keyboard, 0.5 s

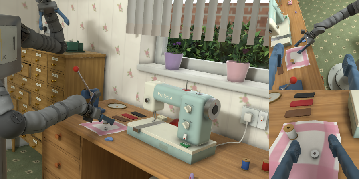R -113 469 1373, 49 49 72, 83 0 -56, 60. L -419 13 1516, 45 61 -65, -89 25 -38, 124. Camera 527, 2 21 98, 100 -7 0

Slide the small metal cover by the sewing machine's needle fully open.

R> d70 r33 s64 k13 e8 j11
